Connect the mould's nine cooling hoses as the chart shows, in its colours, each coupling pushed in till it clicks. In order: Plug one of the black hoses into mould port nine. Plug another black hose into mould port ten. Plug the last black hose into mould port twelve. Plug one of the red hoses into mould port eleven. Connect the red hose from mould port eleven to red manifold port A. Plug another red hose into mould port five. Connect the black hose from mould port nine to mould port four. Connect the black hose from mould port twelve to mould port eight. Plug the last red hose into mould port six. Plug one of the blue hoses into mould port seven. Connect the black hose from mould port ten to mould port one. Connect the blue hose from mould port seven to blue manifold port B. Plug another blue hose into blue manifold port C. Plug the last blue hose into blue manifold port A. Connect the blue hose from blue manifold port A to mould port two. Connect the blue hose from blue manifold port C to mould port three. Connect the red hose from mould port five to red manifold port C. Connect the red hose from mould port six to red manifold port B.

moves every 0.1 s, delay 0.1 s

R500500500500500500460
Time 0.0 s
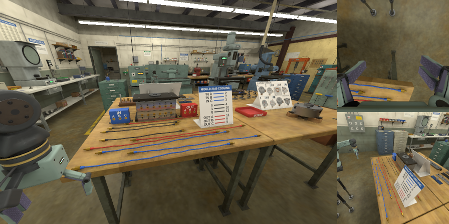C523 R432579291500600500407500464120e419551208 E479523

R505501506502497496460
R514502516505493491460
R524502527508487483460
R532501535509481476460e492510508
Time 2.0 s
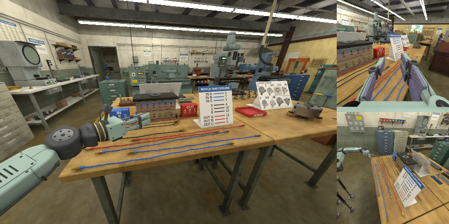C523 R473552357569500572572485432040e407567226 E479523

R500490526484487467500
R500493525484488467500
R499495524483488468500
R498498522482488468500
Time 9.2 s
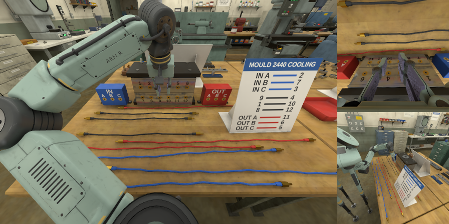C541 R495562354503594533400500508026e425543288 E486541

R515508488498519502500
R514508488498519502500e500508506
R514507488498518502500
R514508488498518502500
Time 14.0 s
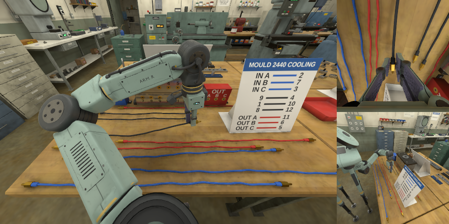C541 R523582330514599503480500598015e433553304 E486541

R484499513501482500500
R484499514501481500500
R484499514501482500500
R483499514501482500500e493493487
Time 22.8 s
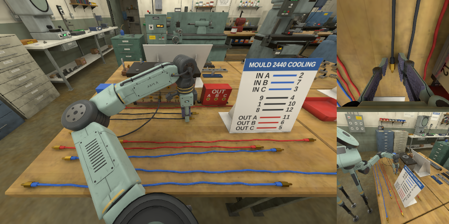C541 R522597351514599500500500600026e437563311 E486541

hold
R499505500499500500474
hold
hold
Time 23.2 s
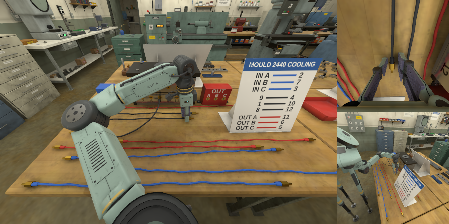C541 R522597351514599501500499600024e436563311 E486541

hold
hold
R500505498
hold
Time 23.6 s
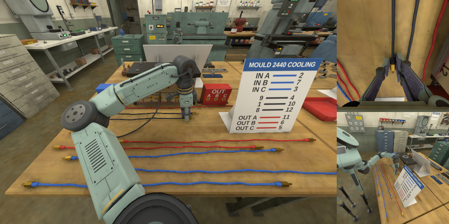C541 R522597351514599501500499600015e436563311 E486541

hold
hold
hold
R500493499
R500479499e503486499
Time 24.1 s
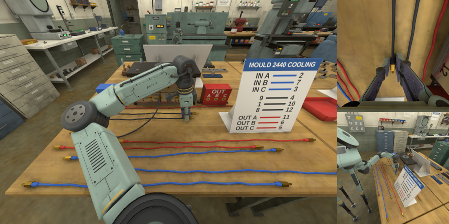C541 R522597351515599501499499600015e436563311 E486541

R499465500500497501500e506477498
R497457501500493500500e506474496
R495468502500488500500
R492482504500484500500
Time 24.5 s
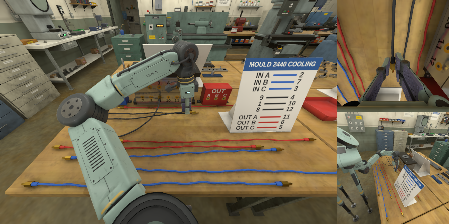C541 R521584351514599501495500600013e438555310 E486541

R491493504500482500500
R491498504500481499500
R491500504501481500500e492492489
R490500504501481500500e493491489
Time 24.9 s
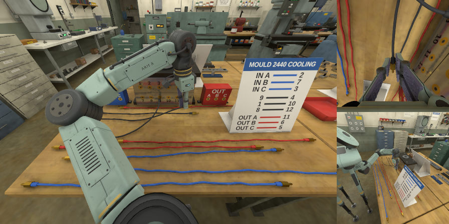C541 R518579352514599504469500595013e437551307 E486541

R491500503500481500500e494492490
R491500504500481499500e495493491
R491500504500481500500
R490500504501481500500
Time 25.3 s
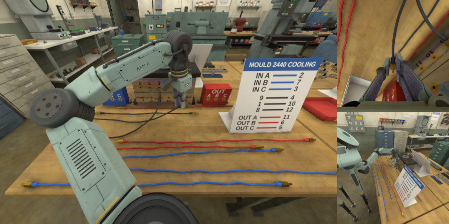C541 R514579354512599509444500583013e434548302 E486541

R491500504501482500500
R491500504500481500500
R491500503500481500500e497491491
R491500503501481499500
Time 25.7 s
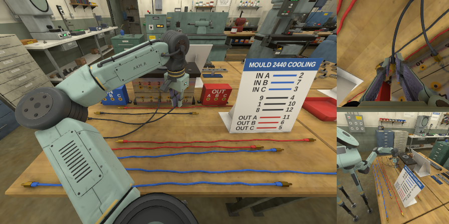C541 R510579356509599513423499564013e433545299 E486541

R490500503501481499500e497503498
R490500504500482500500e498507502
R491500504500481500500
R491500504500481500500
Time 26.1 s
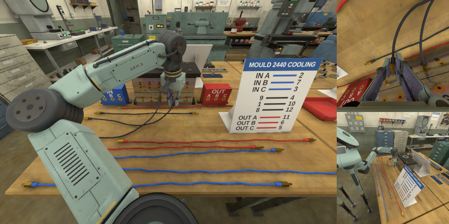C541 R506579357506599516409500541013e431545297 E486541

R491500503500481500500
R491501505500482500500
R491503508501484500500
R492507513501486500500e501504504
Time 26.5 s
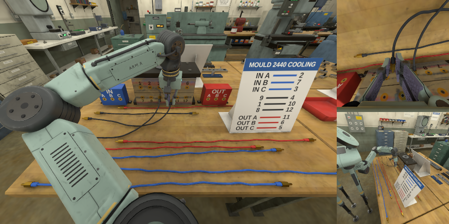C541 R502579359502599517401500514013e431542296 E486541

R495512517500491500500e502515513
R499514518500496500500
R500509512
hold
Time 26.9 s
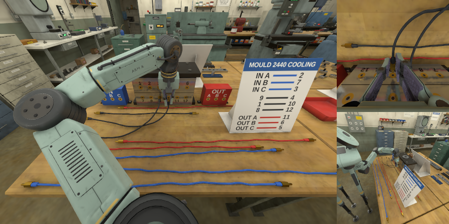C541 R500584365500599517400500499013e432546300 E486541

R500500500
hold
R500500501
R500500503
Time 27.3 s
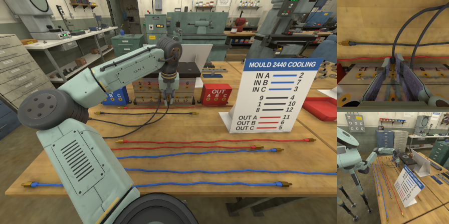C541 R500585366500598518400500499013e432547300 E486541

R499500505500499500500
R499500507
R500500508
R501500509
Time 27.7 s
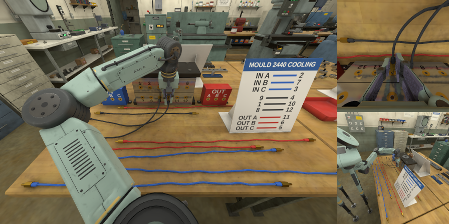C541 R500585369499598517400500499013e433547301 E486541

R500500510500500500500
R500500511
R500500511
R499500512
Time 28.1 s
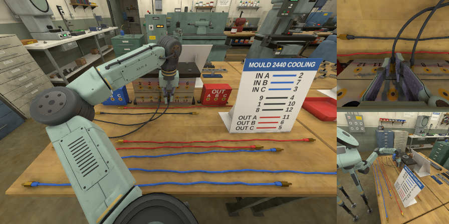C541 R500584372499599516400500499013e435547304 E486541

R499501513
R500501510
R500501509
R500501505
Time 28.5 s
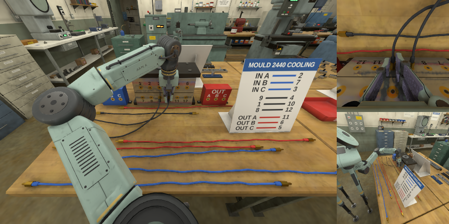C541 R500584373500598518400500499013e435548304 E486541

R500501502
R500501500
R500501499
hold
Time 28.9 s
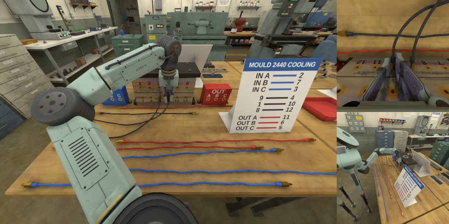C541 R500584373500598518400500499013e435548303 E486541

hold
R500501499499500500513
hold
hold
hold
